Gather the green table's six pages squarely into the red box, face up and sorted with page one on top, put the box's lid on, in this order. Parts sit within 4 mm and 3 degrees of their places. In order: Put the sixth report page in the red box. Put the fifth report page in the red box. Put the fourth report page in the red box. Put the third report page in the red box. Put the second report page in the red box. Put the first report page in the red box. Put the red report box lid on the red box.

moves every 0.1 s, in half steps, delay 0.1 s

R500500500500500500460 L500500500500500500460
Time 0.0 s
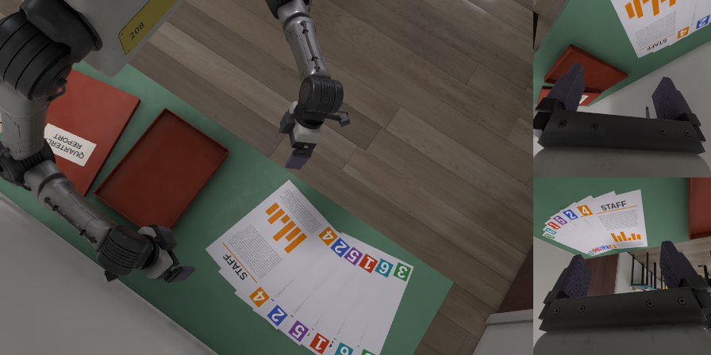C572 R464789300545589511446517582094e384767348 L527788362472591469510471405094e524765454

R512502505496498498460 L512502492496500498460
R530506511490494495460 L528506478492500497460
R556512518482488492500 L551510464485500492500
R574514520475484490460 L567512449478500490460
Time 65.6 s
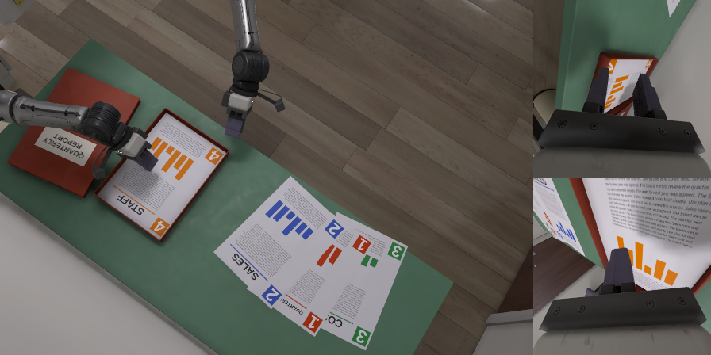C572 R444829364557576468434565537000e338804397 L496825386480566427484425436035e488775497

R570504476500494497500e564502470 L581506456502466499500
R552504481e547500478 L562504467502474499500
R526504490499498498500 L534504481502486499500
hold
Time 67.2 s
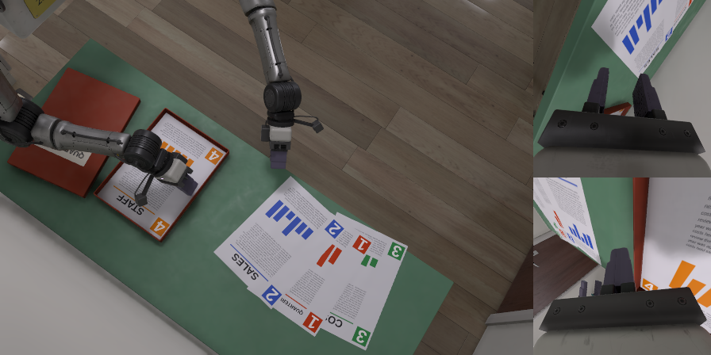C572 R470830347559574469435567535000e364804382 L525827364498567426498426433035e502774473

L503498497 B566502488
B570503487
B572503486
B573504486
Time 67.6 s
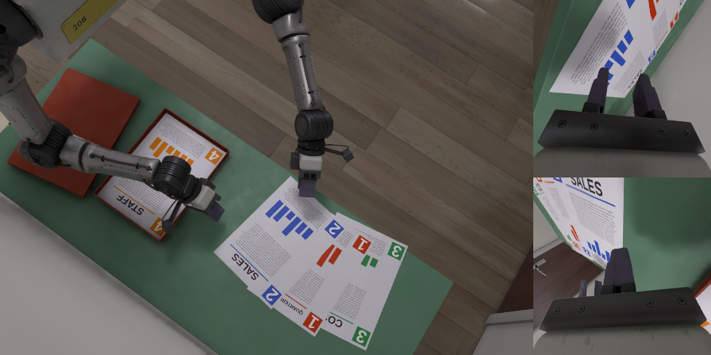C572 R488830330558574467436567537000e384804368 L544826344495567426495426433035e524774454

B572505486
B570505487
B567506487
B563506488
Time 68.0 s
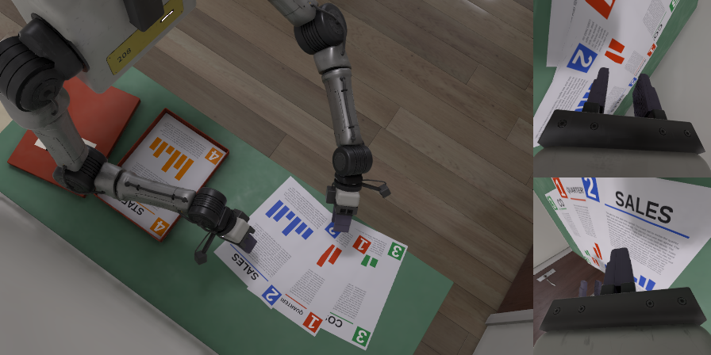C572 R509830309557574464437567540000e405804352 L565826322492567426493426433035e549774432

B557506489
B549506491
B542505492
B533504494
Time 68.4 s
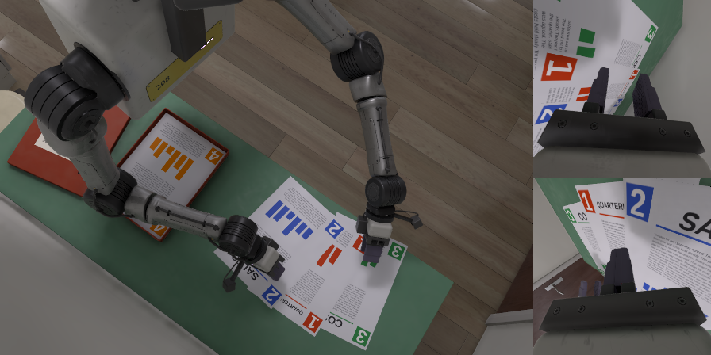C572 R525830293556574462439567542000e423804339 L582826304490567426491426434035e569774415

B524503495
B514502497
hold
hold
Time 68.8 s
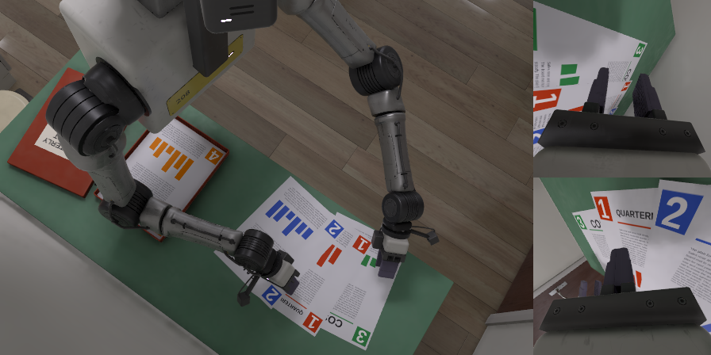C572 R533830286555574462439567542000e431804334 L590826296489567427490426434035e578774407

hold
hold
hold
hold
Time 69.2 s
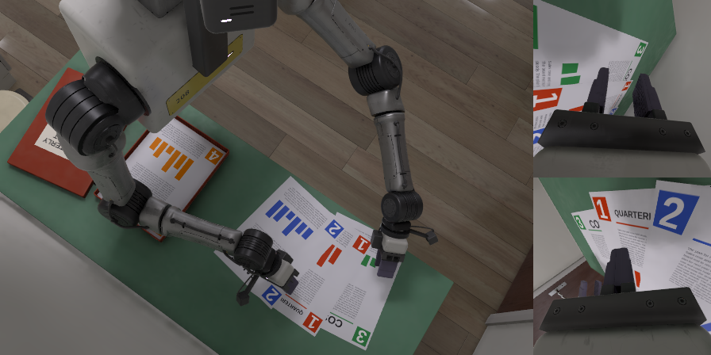C572 R532830286555574462439567543000e431804334 L589826296489567427490426434035e578774407

hold
hold
Le487512501
Le472528501
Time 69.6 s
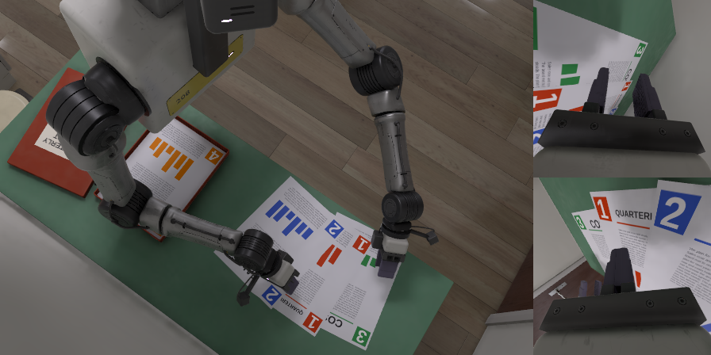C572 R532830286555574462439567543000e431804334 L589826296489567427490426434035e578774407

Le462538499
Le459538496
Le457536493
Le453532488
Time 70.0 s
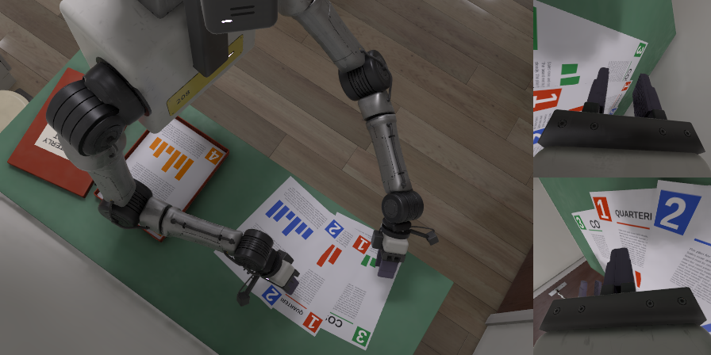C572 R532830286555574462439567543000e431804334 L589826296489567427490426434035e572780407

Le451530487
L499500498e451528484
Le450526480
Le451522477
